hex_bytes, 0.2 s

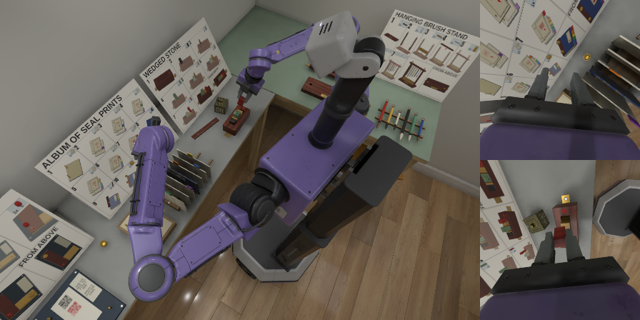R 57 809 756, -21 97 10, 86 23 -46, 24. L -280 775 434, -41 88 23, 89 44 -12, 44. Base. Camera 949, 4 87 49, 100 -5 0

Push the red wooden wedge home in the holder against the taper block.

81F8058147D7800814FFF800800800800800800882800800800
